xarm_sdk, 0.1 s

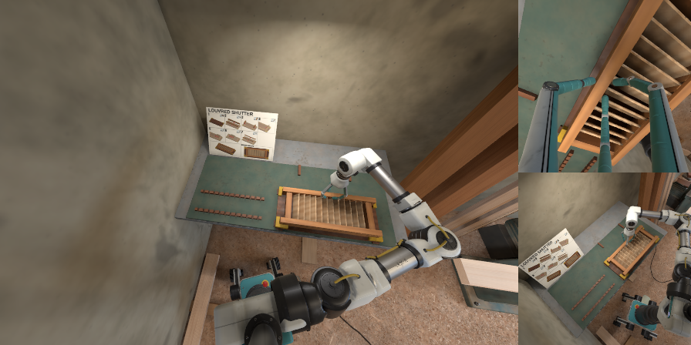R 422 -468 89, -4 -1 -100, -94 35 4, 38, tips 0 -27 200, 21 13 199, -21 13 200. Base. Camera 116 -26 998, 49 -10 -86, -21 -98 -1
arm.set_servo_cartesian([421.9, -468.3, 89.1, 177.8, -1.2, -110.5])
arm.set_gripper_position(185)
arm.move_thumb(0.0, -27.3, 200.4)
arm.move_index(20.6, 13.2, 198.5)
arm.move_middle(-20.6, 13.2, 199.6)
base.move(0.0, 0.0, 0.0)

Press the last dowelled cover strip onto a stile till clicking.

arm.set_servo_cartesian([422.3, -468.3, 143.8, 177.8, -1.3, -110.5])
arm.set_gripper_position(227)
arm.move_thumb(0.0, -30.7, 199.9)
arm.move_index(26.1, 15.4, 199.7)
arm.move_middle(-25.1, 15.4, 199.7)
base.move(0.2, 0.0, 0.0)
